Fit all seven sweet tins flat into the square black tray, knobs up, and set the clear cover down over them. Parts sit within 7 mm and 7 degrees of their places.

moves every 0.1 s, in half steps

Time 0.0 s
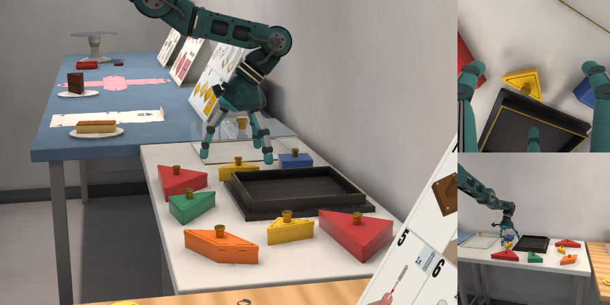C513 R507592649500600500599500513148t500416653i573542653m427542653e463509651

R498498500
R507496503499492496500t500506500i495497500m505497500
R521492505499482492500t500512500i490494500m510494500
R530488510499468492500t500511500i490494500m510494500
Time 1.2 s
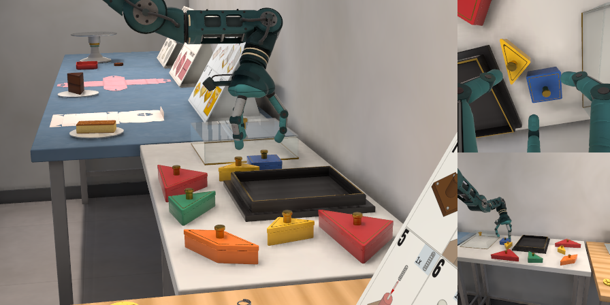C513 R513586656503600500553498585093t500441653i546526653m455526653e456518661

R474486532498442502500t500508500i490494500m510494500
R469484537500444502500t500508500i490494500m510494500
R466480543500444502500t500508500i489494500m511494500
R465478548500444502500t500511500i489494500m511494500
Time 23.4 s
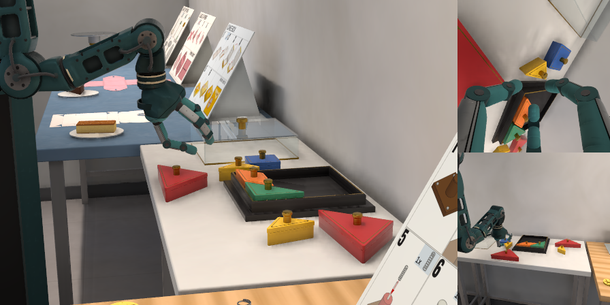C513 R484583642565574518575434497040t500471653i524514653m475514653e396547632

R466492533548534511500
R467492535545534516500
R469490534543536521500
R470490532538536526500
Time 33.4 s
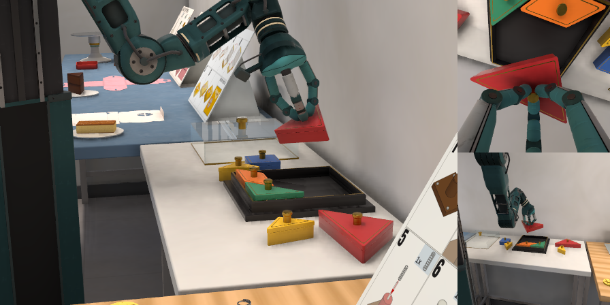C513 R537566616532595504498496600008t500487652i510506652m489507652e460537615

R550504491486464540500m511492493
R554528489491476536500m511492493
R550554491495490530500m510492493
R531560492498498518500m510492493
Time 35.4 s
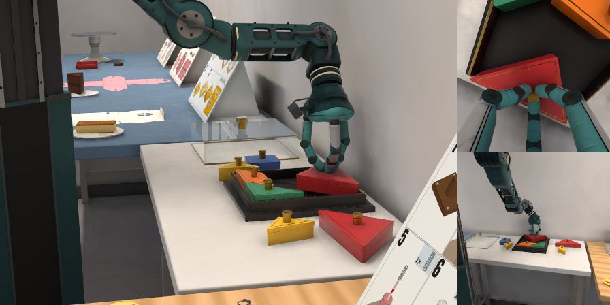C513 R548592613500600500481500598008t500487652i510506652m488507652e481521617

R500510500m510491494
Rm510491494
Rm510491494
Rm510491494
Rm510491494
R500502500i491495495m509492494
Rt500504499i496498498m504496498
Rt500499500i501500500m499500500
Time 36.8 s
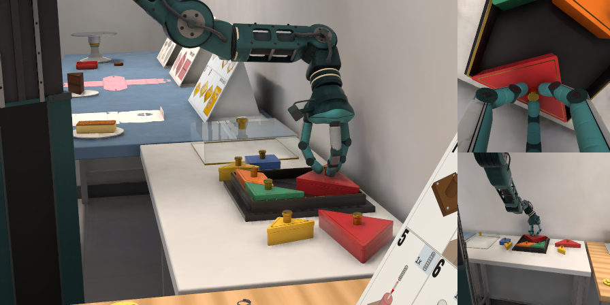C513 R548592613500600500481500598020t500481653i515508652m484509652e481521617

R498478505t500490500i510506500
R496466512500498500500t500496500m495503500
R491464536500488500500
R485470564500478500500
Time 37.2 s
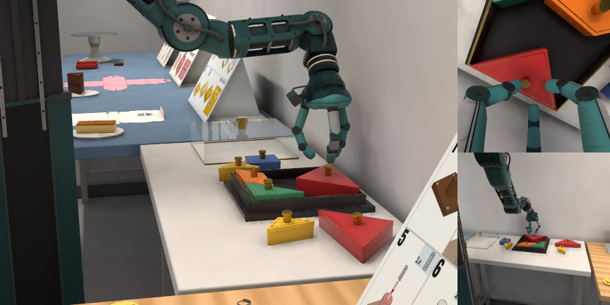C513 R547585619501600500475500597040t500472653i525514652m475514652e479523618

R481482581500470500500
R480490585500466500500
R478496586500466500500
R480498585500466500500
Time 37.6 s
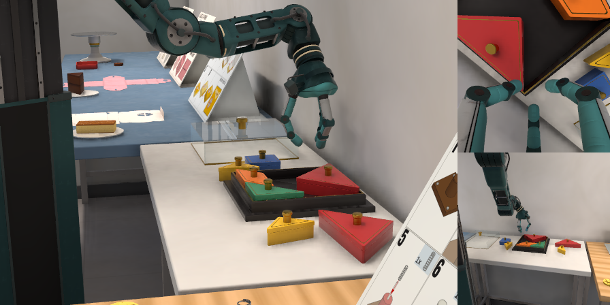C513 R542583638501600500452501588040t500472653i525514652m475514652e473526626

R480500585501466502500
R480502585501466502500
R480506585500466500500
R480510585502468499500
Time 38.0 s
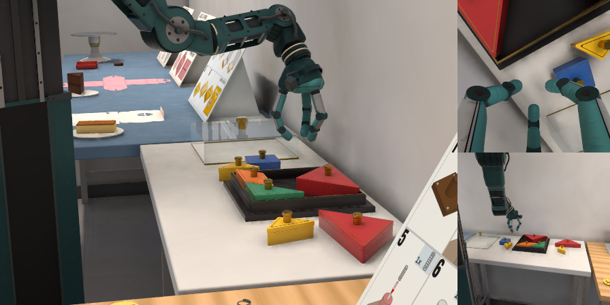C513 R538584657500600499431501572040t500472653i525514652m475514652e470525633

R484516567502478499500
R488524541500490500500
R495520519
hold
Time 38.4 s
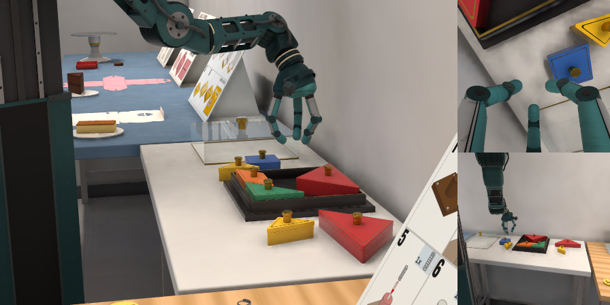C513 R536588665500600499426501567040t500472653i525514652m475514652e469523638

hold
hold
R481500497
R459500495
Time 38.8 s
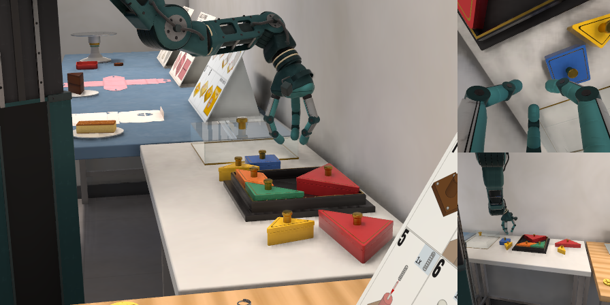C513 R533588665500600499426501567040t500472653i525514652m475514652e468525638

R438500490503502501500
R426500486
R433500488
R453500491
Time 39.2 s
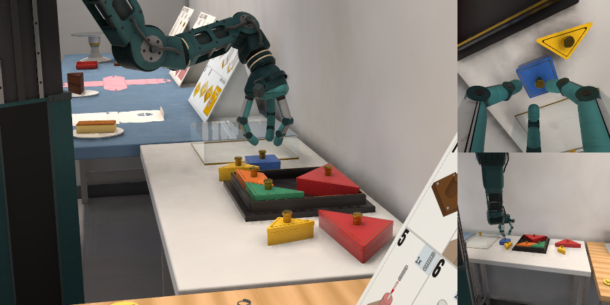C513 R519588662500600501426500567040t500472653i525514652m475514652e456534632

R477500496
hold
hold
hold
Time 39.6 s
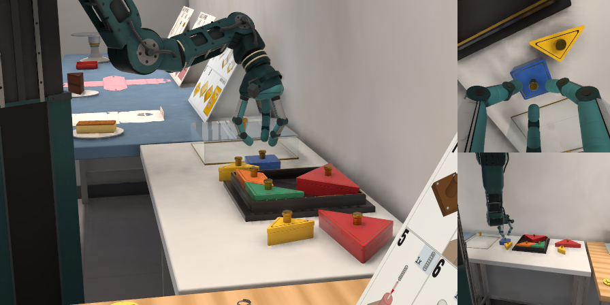C513 R517588662500600501426500567040t500472653i525514652m475514652e454536631

R499512498500502500500t500503500i498499500m502499500
R499524498t500505500i496498500m504497500
R500528500498502501500t500505500
R503528501t500505500i496498500m504497500
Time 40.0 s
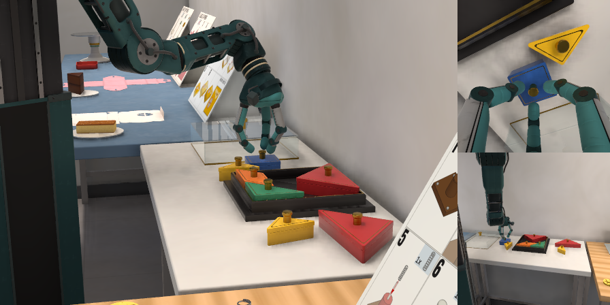C513 R517592662500600500427500568033t500476653i522513652m478513653e454535631

R503524501t500505500i496498500m504497500
R500516500t500505500i496498500m504497500
Rt500505500i496498500m505497500
R499502498t500505500i496497500m505497500
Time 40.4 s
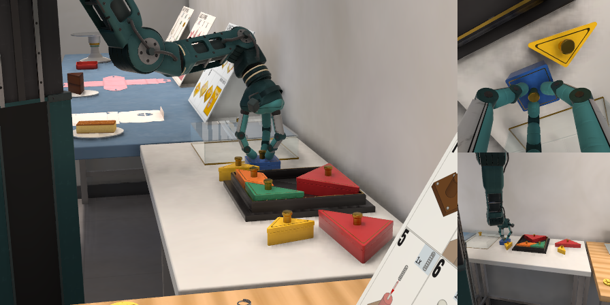C513 R517596662500600500427500569022t500482653i518510652m483510653e454535632

Rt500505500i496497500m505497500
Rt500505500i496497500m505497500
Rt500505500i495497500m505497500
Rt500501500i495497500m503498500
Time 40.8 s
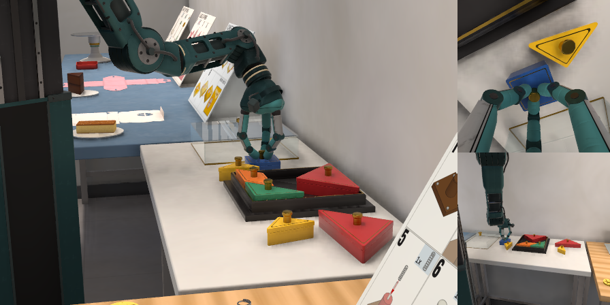C513 R518596662500600500427500569012t500487653i513508653m487507653e454535632

R498500501t500502499i499499499m502499499
R498494501t500505497i495497496m506496496
R499474498t500509495i491495494m510494494
R502452495500504500500t500510495i489494494m512493493
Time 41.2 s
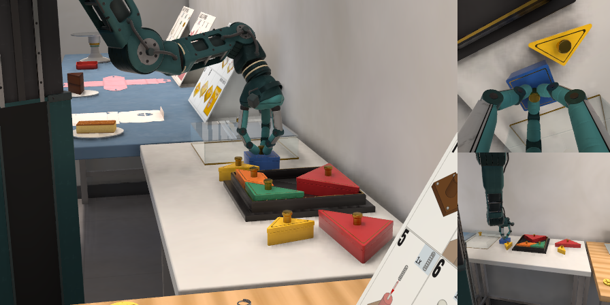C513 R517592662500600500427500569009t500488652i512507652m489507652e454535631

R506430478500514500500
R511416457500522500500
R518428432500530500500
R524448413498534501500
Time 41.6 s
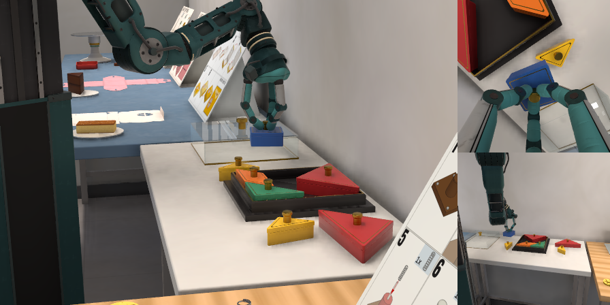C513 R520577650500600500441500581009t500488652i512507652m489506652e457535629

R525470402498534501500
R526484397500534500500
R525494395500536500500
R526498397498536501500
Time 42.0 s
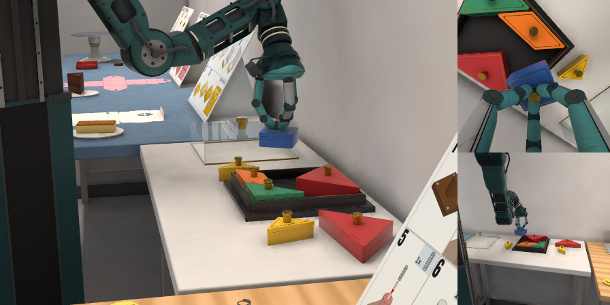C513 R525573631500600501462499592009t500488652i512507652m489506652e461535621

R526502397498534501500
R528504396499534498500
R526510397499532498500
R524516404498528501500
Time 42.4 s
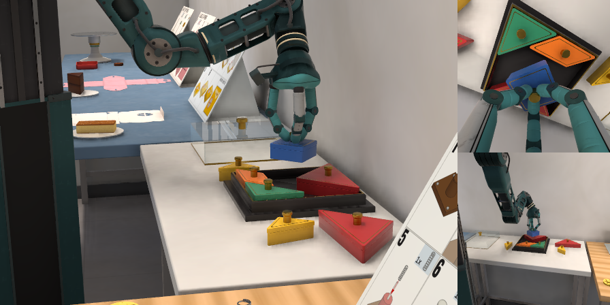C513 R532575605500600500489500599009t500488652i512507652m489506652e466534613

R516526433498518501500
R510530461
R503520486
R499506498
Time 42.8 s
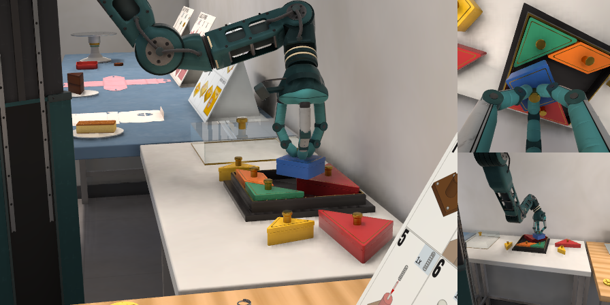C513 R534580598500600500495500600009t500488652i512507652m489506652e468533609

hold
hold
R500510500499502498500
R501520497500504496500
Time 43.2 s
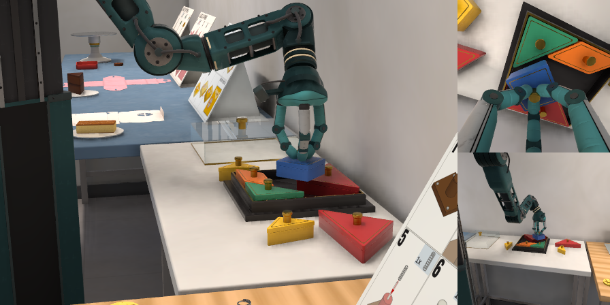C513 R534582598501600499496501600009t500488652i512507652m489506652e468533609

R502528499
R500532500
R500534500
R500532500
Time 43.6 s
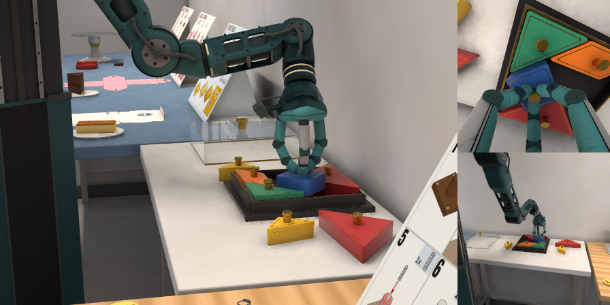C513 R534589598502600500496500600009t500488652i512507652m489506652e467534609

R500526500
R500520500
R500514500
R500508500
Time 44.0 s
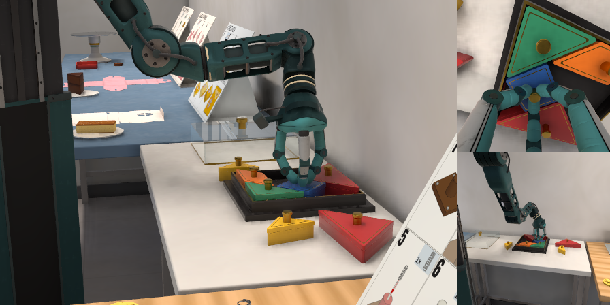C513 R534593598502600500496500600009t500488652i512507652m489506652e467534609

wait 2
Rt500504498i495497497m506496497
Rt500500499i499500500m501500500
Rt500499500i501500500m499500500
Rt500498500i502501500m498501500
R500498500t500498500i502501500m498501500
R500496500t500497500i503502500m497502500
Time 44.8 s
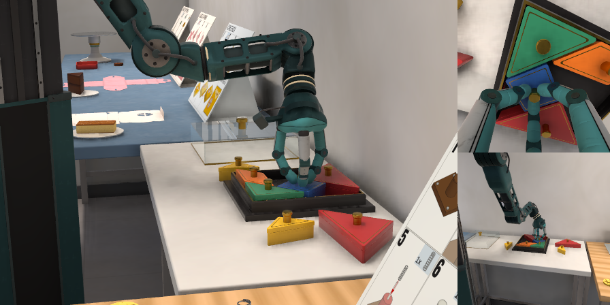C513 R534593598502600500496500600012t500487652i513508652m488507652e467534609

R500490500t500491500i508505500m492505500
R498484501500502500500t500487500i511506500m489507500
R492472507500506496500
R488464518501514491500i505503500
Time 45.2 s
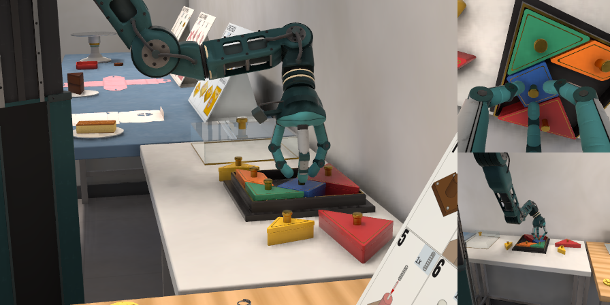C513 R533589598503600500499500600036t500474652i523513652m478513652e466534609

R482470526502528482500
R478482532504542473500
R478490530508546467500
R480494525513546463500
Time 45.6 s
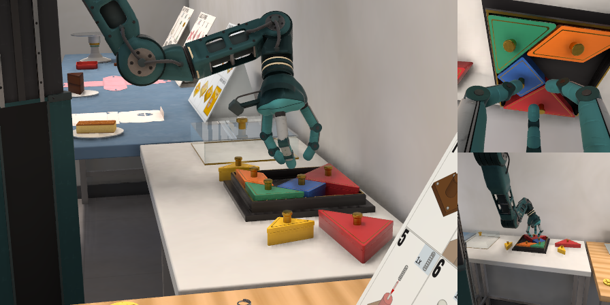C513 R530584605522597500525495597040t500472652i525514652m475514653e457539610

R481498523518544463500
R482500524520542464500
R482498524525542466500
R482498526529542469500
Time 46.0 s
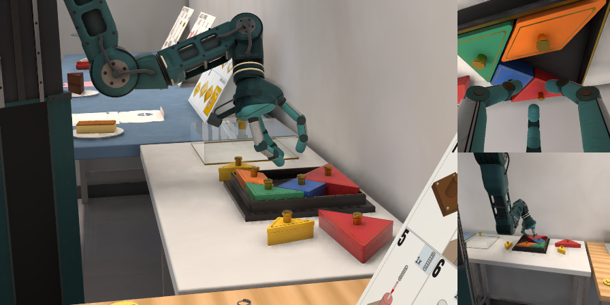C513 R526584610548587502550470581040t500472652i525514652m475514653e445543609

R481500527533542476500
R481500527538542481500
R482500526542542486500
R483500528544540491500
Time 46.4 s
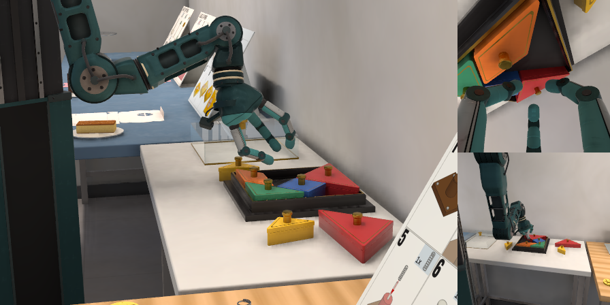C513 R523583616563578506565443550040t500472652i525514652m475514653e436545607

R481500529544540498500
R481500529544540502500
R482500531543540506500
R482500531543540511500
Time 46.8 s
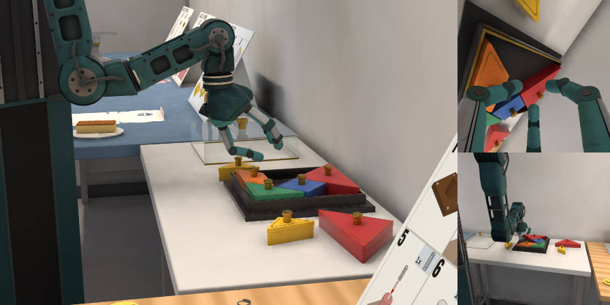C513 R519583623565575511575434507040t500472652i525514652m475514653e432546606

R482500531543540515500
R483500528542540518500
R483500528537540522500
R483500528534540527500
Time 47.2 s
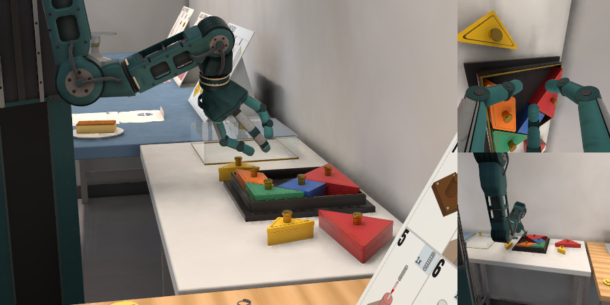C513 R515583630559579515578448465040t500472652i525514652m475514653e431546605

R486500529530542531500
R488500529524542533500
R487500527517542538500
R486500525512542541500
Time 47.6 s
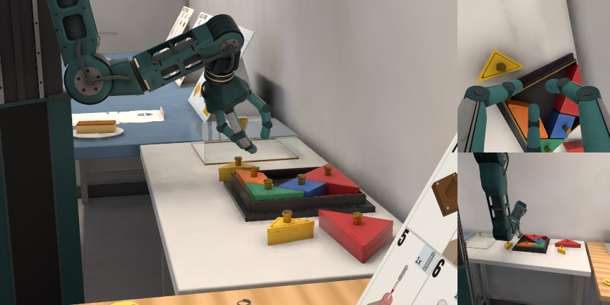C513 R511583636542590514571477433040t500472652i525514652m475514653e436545606

R487502527507542540500
R489502526503544540500
R486504529497544540500
R483508533494542539500
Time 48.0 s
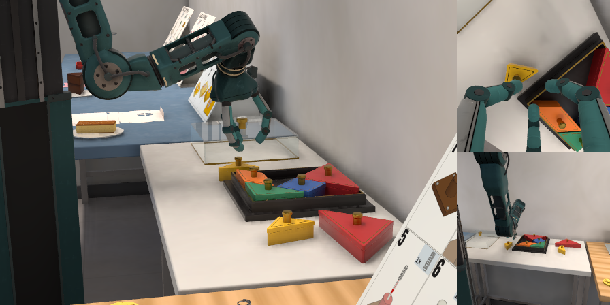C513 R507584642517598506549497413040t500472652i525514652m475514653e444544609

R484516530493532531500
R486522525493520520500
R491516514496508510500
hold
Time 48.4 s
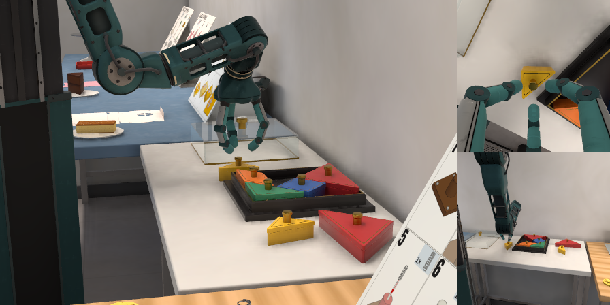C513 R504588647500600500534500406040t500472652i525514652m475514653e448542612

hold
hold
hold
R502512499t500502500i498499500m503498500
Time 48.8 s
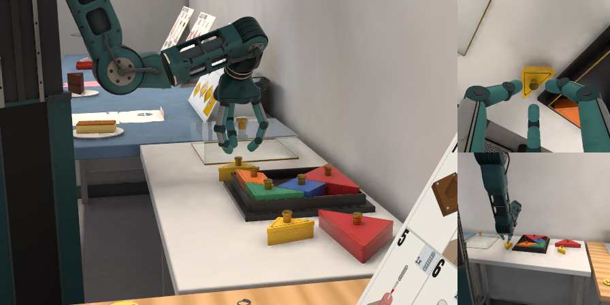C513 R504588647500600500534500406040t500472652i525514652m475514653e448542612

R502524499t500504500i497498500m505497500
R500528500t500504500
R500528500t500504500i497498500m505497500
R500522500t500504500i497498500m505497500
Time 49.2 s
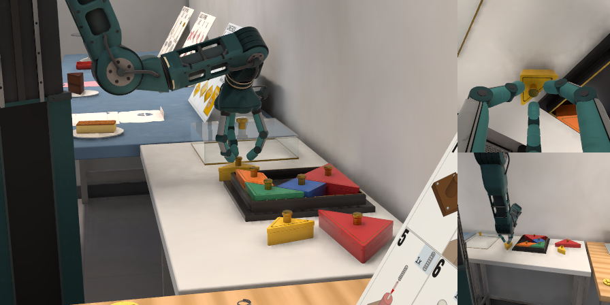C513 R504594647500600500534500406031t500476652i522513652m480512653e447542612

R500516500t500504500i497498500m505497500
Rt500504500i497498500m505497499
Rt500504500i496498500m505497499
Rt500504500m504497500
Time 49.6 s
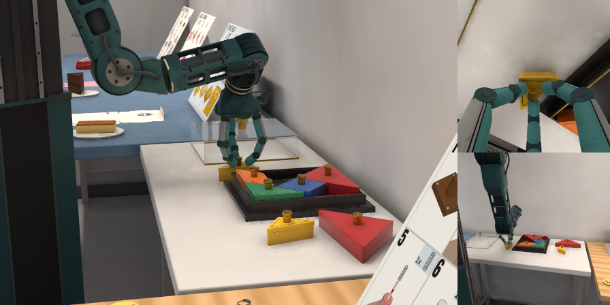C513 R504596647500600500534500406021t500481652i518511652m486508652e447542612

R500500500t500504500i496498500m504498500
Rt500504500i496498500m504498500
Rt500504500m504497500
R500498500t500505500i496498500m504497500
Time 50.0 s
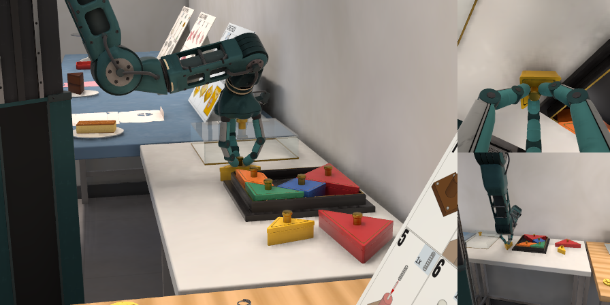C513 R504596647500600500534500406013t500485653i515508652m489506653e447542612

R500494500t500501499i499499499m502499499
R501476497500504500500t500504498i494497497m505497496
R502458495502510499500t500507496i491495495m510495494
R506454487502520499500t500508496i489494494m511494493
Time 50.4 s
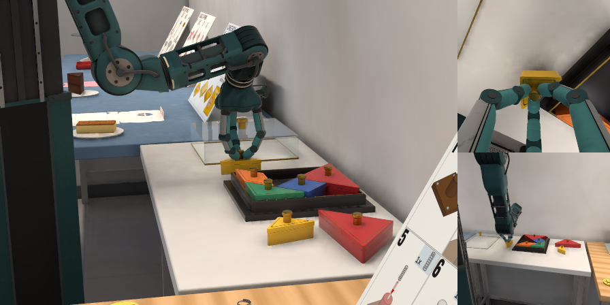C513 R505591647501600500530500405010t500487652i513508652m491505652e447543611

R510462481500530500500
R512470476500534500500
R513478473500536500500m509495495
R512482471500536500500
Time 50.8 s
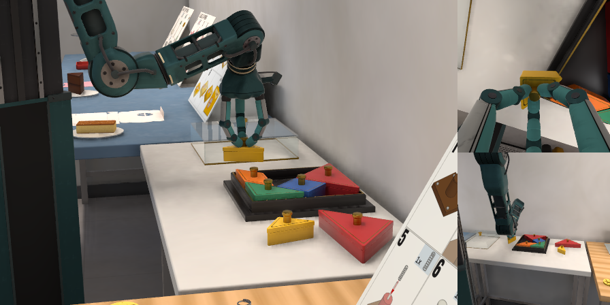C513 R507584642501600501506501400009t500487652i513507652m491505652e446543609

R514486471500536500500
R516490470500536500500
R515492468500536500500
R515494468500536500500
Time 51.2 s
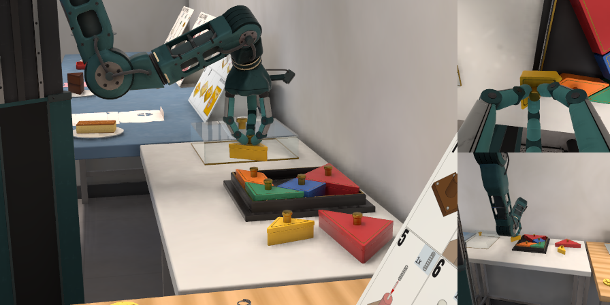C513 R510582635500600501479501402009t500487652i513507652m491505652e444544608

R515496468498536501500
R517496467498536501500
R517496467500536500500
R515498468500536500500
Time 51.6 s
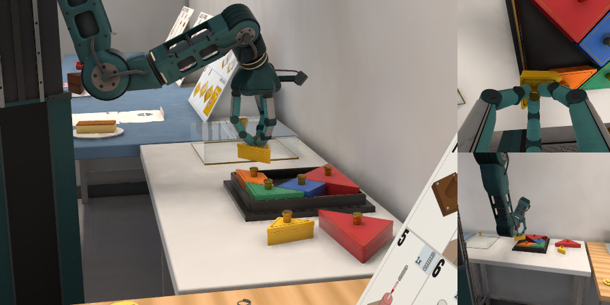C513 R513581629500600500456500410009t500487652i513507652m491505652e443544606

R515500468500536500500
R515498468499536498500
R515498468499536498500
R515498468500536500500
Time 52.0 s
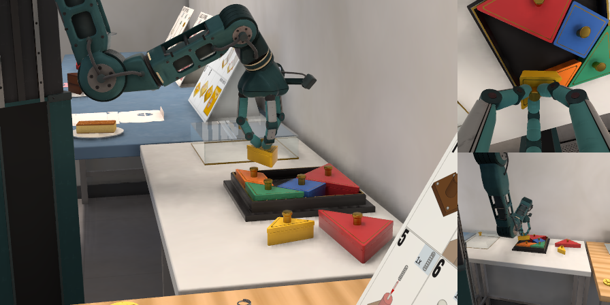C513 R517581621500600501430501428009t500487652i513507652m491505652e442544605

R517498467500536500500
R517498467498534501500
R518498465498532501500
R518498463500526500500
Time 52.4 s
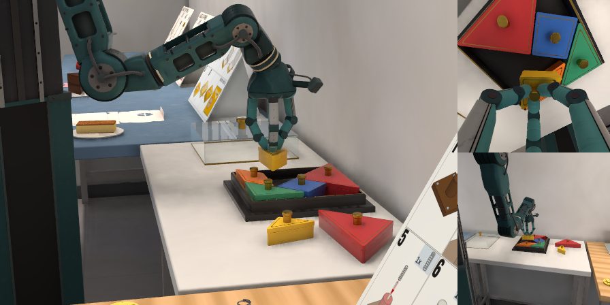C513 R521580613500600500414500449009t500487652i513507652m491505652e444544604

R516498465499516498500
R509500479
R503500492500502500500
hold
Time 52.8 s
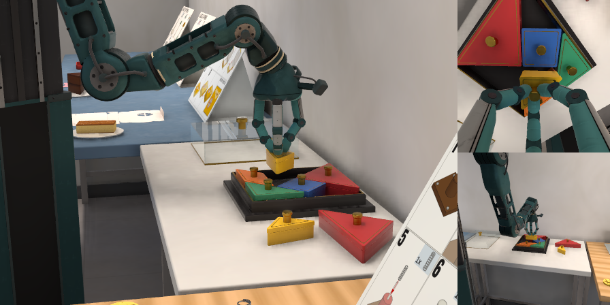C513 R523580609500600500411500455009t500487652i513507652m491505652e445543603

hold
R497504503
R496512506497498499500
R498518505
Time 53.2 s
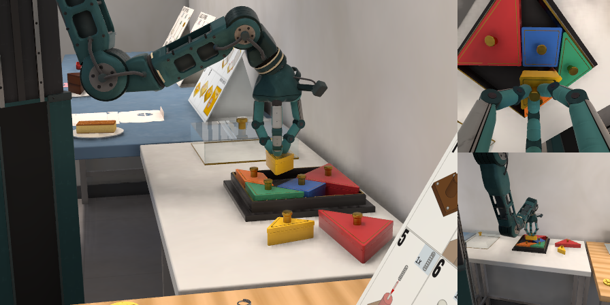C513 R523581609500600500411500455009t500487652i513507652m491505652e444544603

R497522503
R498526501
R500528500
R500530500
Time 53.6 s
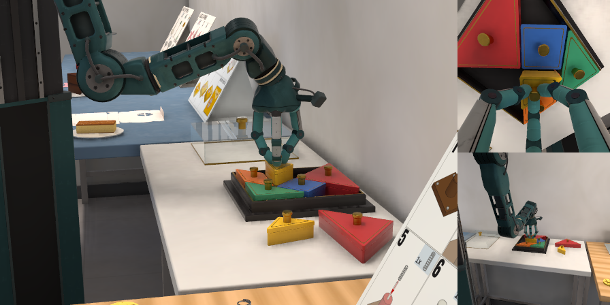C513 R523587609500600499411500455009t500487652i513507652m491505652e443544604

R500528500
R500524500
R500518500
R500512500
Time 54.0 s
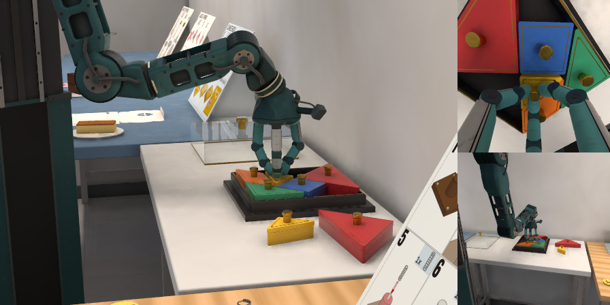C513 R523592610500600499411500455009t500487652i513507652m491505652e442544604

R500506500
hold
hold
Rt500504498i495497498m504498498
Rt500501500i499500500m501500500
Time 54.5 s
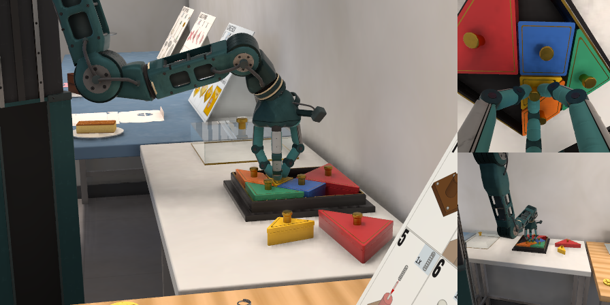C513 R523593610501600500411500455009t500487652i513508652m491505652e441544604

Rt500499500i501500500m499500500
Rt500498500i501501500m499501500
R500498500t500497500i502501500m498501500
R500496500t500497500i502501500m497502500
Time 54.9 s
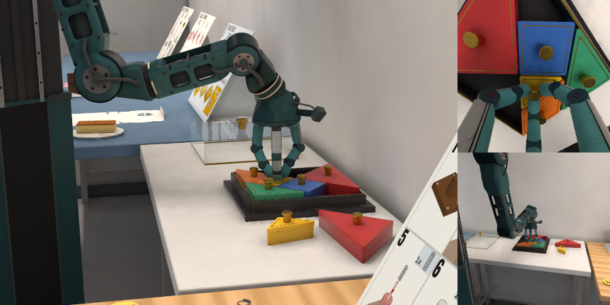C513 R523593610500600499411500455014t500484652i515509652m489506652e441544604

R500490500t500491500i509505500m489506500
R499486498t500488500i511506500m487508500
R501476491i509505500
R500470478i504502500
